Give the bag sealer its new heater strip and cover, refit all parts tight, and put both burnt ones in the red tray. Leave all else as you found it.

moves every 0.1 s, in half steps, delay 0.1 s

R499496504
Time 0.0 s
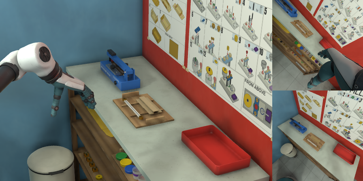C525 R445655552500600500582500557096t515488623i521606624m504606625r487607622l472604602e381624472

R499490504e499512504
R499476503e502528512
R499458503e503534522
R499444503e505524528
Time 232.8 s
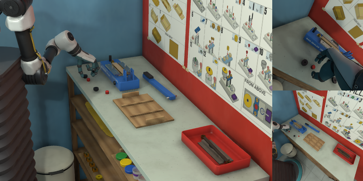C525 R436708748500600500593500538036t515518624i523569625m506569625r490540566l478539560e392671661

hold
Rt500501500m500501500r500500501
Rt500503499i500498499m500498499r500500499l500500499
Rt499502500i500501500m499500500r500499500l499500500
Rm500501500
Rr500500501
Rl501500500
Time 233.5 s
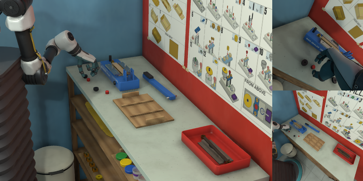C525 R436708748500600500593500538030t515524624i523569626m506569625r490540566l479539560e392671661

hold
R499498498
R499508498
R501520496
R501528496
R499528498
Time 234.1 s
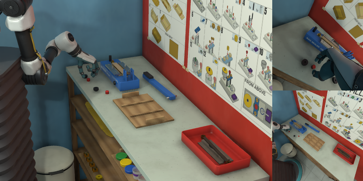C525 R437710747500600500592500538030t515524624i523569626m506569625r490540566l479539560e392671660

R497516499
R497506499
hold
hold
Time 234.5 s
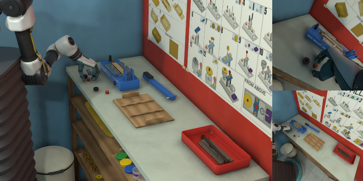C525 R437714747500600500592500538030t515525624i523569626m506569625r490540566l479539560e392671660

Rt500505500i500494500m500496500
hold
Rt500505500i500494500m500496500
Rt500505500i500494500m500496500
Ri500494500m500496500
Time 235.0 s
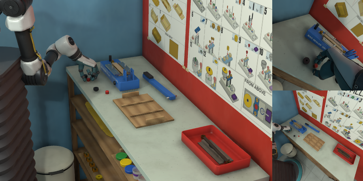C525 R437714747500600500592500538019t515529625i524562626m506564625r490540566l479539560e392671660

Rt500505500i500494500m500496501
Rt500505500i500494500m500496501
Rt500501500i500499500m500495500
Ri500499499m500494499
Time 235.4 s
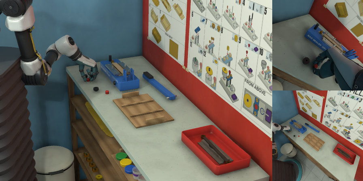C525 R437713747500600500593500538012t515531625i524558627m506559626r490540566l479539560e392671660

Rm500494499
Rm500495500
Rt501506498i499496499m500500499r500500499
Rt501511497i499494498m500499498r500500498l500501498
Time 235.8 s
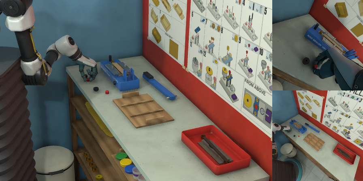C525 R437714747500600500593500538010t515531625i524558626m506555626r490540566l479539560e392671660

Rm500498498r500500497l501500497
Rt501509498r500500497l501500497
Rr500500497l500500497
Rr500500497
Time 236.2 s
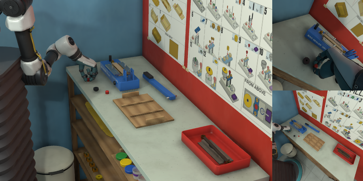C525 R437714747500600500593500538009t514533624i524557626m507556625r490540562l479539556e392671660

Rr500500497l500500498
Rt501509498m499496499r500500497l500501498
R498494501l501501498
R498478501i498494498r500501498l500501498
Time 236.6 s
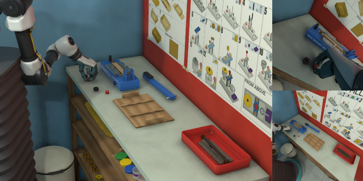C525 R437714747500600500593500538008t514533625i524557626m506555625r491540559l479540553e392671660

R501458502t502510497m500497498l500501498
R503438503
R506428506r499501499l500501499
R511422513
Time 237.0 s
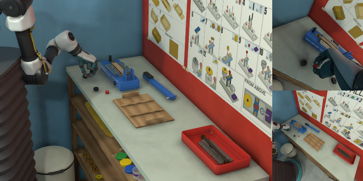C525 R437705748500600500593500538008t515533624i524558626m506555625r490541558l478541552e393670662

R516422518
R528434527r500501499
R537450536
R551472548
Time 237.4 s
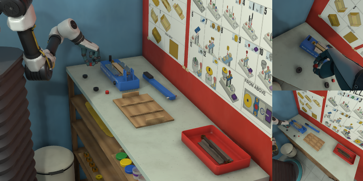C525 R442693752500600500592500538008t515533624i524558626m506555625r490542557l478542551e397667669

R559486559
R573494569
R580496577
R578496573
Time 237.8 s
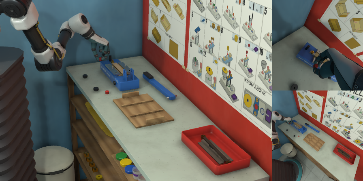C525 R455691765500600500592500538008t515533624i524558626m506555625r490542556l478542551e406660681

R568498566
R545508542
R522518522
R506516504
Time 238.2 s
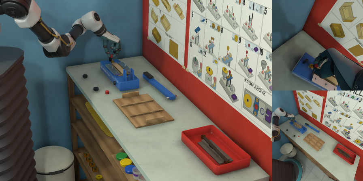C525 R465694774500600500593500538008t515533624i524558626m506555625r490542556l478542551e411651690

hold
R497498499
hold
Rt501509498i499493498r500501499
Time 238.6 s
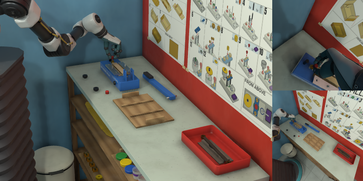C525 R466695774500600500592500538008t515533624i524558626m506555625r490542556l478542551e411651690

hold
R497498497503500501500
R499502496505500503500
R499508496506500504500
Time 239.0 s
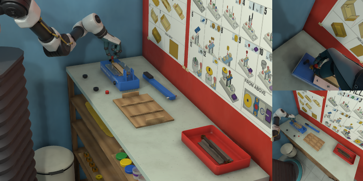C525 R466695774499600501592500538008t514533625i524557626m506555625r490543556l478542551e411651690

R499510498
R497508499
hold
hold
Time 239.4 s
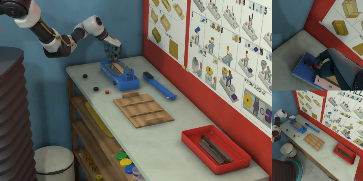C525 R466697775498600503592501538008t514533625i524557626m506555625r490543556l478542551e412652689

hold
Rt501507498i499495498m500498499
Rt500502500i500498500m500499500
Rt500499500i500501500m500501500
Rt500497500i500503500m500503500
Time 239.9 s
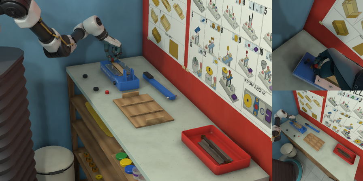C525 R466697774498600503592501538009t514532625i525558626m506556625r490543556l478542551e412652689

Rt500495500i500505500m500505500
Rt501489499i500514499m500515500r500498504l501498502
Rt501493499i499511499m500513500r500499504l501497503
Ri499506499m500508500r500498507l500498505
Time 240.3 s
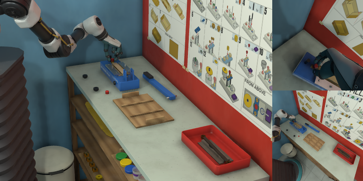C525 R466697775498600503592501538027t515525625i525567626m506566625r490542558l479540552e412652689

Ri499501500
Rr500500504l500500502
Rr500500502l501500502
Rr500500502
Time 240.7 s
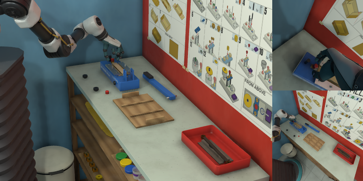C525 R466697775498600503592501538033t515523624i524571625m506571625r490540564l479539557e412652689

Rl500500502
Rr500500501
Rl500500502
hold
R499490498
R497478499499502498500
R504470501
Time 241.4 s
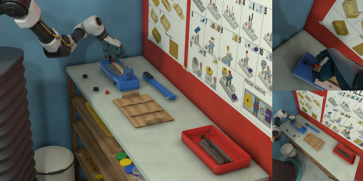C525 R466696774498600503593501538033t515523624i524571625m506571625r490540566l479539560e412651689

R512470505497500497500
R523478507497500497500
R528488508497500497500
R523494507
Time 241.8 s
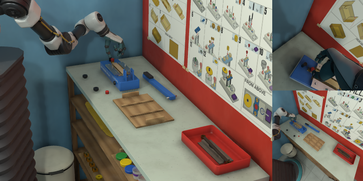C525 R470693776500600501593500537033t515523624i524571625m506571625r490540566l479539560e413648692

R513496502497500499500
hold
hold
hold
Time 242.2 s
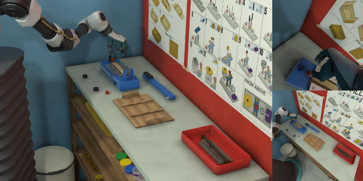C525 R472692776500600500593500537033t515523624i524571625m506571625r490540566l479539560e414646694

R497506497
R497518497
R500526494
R502526493
R503534491501500502500
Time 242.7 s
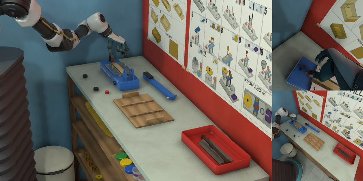C525 R472694776501600500593499538034t515522624i524571625m506571625r490540566l479539560e414646694

R503540491t500502501
R504540492t500503501
R503540495t500504501
R503540495t499506501
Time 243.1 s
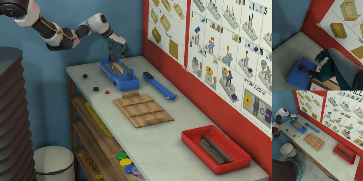C525 R472695776499600502593500538036t516520624i524571625m506571625r490540566l479539560e415645694

hold
R502540493t500509500
R502540493t500510499
Rt500512499
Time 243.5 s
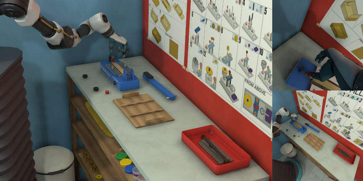C525 R473695777498600502593501538038t515517625i524571625m506571625r490540566l479539560e416644695

R502540493t500513498
R504540492t500515498
Rt501516498
R504540492t501518498
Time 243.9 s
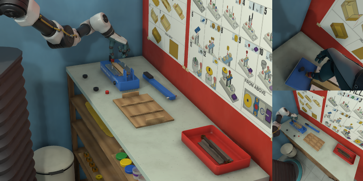C525 R473695777497600502593502538039t514516625i524571625m506571625r490540566l479539560e416643696

R504538492t501519497
R498526492t501520497
R492512494t501521497
R488496495t501522496
